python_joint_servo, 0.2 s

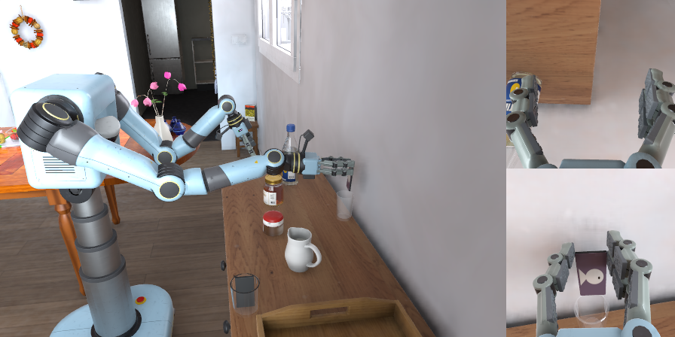R joints 53 -9 50 -54 -19 -133, 858 -189 188, 99 -15 -5, -15 -99 1, 37. L joints 37 0 98 0 -107 0, 607 241 84, 43 0 -91, 0 100 0, 104. Torso joints 372. Camera 470 -1180 630, 9 91 -40, 99 -11 -3
right.servo_j([0.932, -0.152, 0.881, -0.943, -0.332, -2.322])
right.gripper.move(0.037)
left.servo_j([0.654, -0.002, 1.719, -0.004, -1.860, 0.000])
left.gripper.move(0.104)
torso.move(0.372)

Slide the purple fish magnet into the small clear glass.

right.servo_j([0.934, -0.155, 0.938, -0.854, -0.360, -2.421])
right.gripper.move(0.028)
left.servo_j([0.678, -0.002, 1.740, -0.003, -1.891, 0.000])
torso.move(0.351)
